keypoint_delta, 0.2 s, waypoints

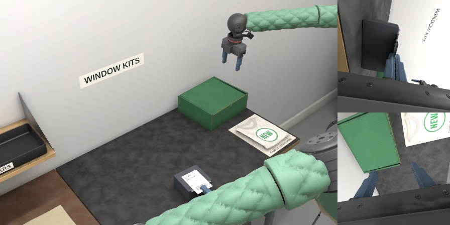R 280 869 1558, -4 100 5, 64 7 -77, 74. L 125 1147 1034, -55 3 83, -2 -100 2, 0. Base. Camera 1223, -1 59 81, 100 2 0

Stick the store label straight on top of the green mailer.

R500500500500500500500500500 L500499500499507499499498499 B500500500
